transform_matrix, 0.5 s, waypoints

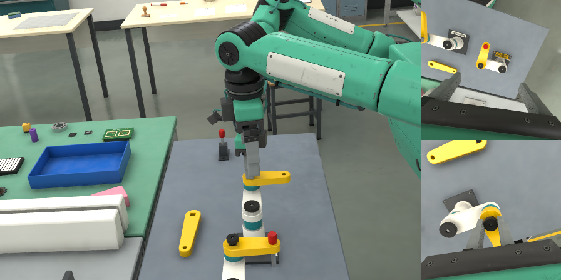R 545 -1 173, -1 0 -100, -29 -96 0, 25. L 567 300 399, 0 0 -100, 0 100 0, 110. Base. Camera 630 1148 888, 1 -88 -47, -99 4 -10
right matrix: 0.958 -0.285 -0.006 0.545 -0.285 -0.958 0.003 -0.001 -0.006 -0.001 -1.000 0.173; gripper: 0.025
left matrix: -1.000 -0.002 -0.002 0.567 -0.002 1.000 -0.001 0.300 0.002 -0.001 -1.000 0.399; gripper: 0.110
base: 0.000 0.000 0.000

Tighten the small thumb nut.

right matrix: 0.324 -0.946 0.001 0.546 -0.946 -0.324 0.001 -0.001 -0.001 -0.001 -1.000 0.174; gripper: 0.000
left matrix: -1.000 -0.001 0.001 0.567 -0.001 1.000 0.005 0.299 -0.001 0.005 -1.000 0.399
base: 0.000 0.001 0.000
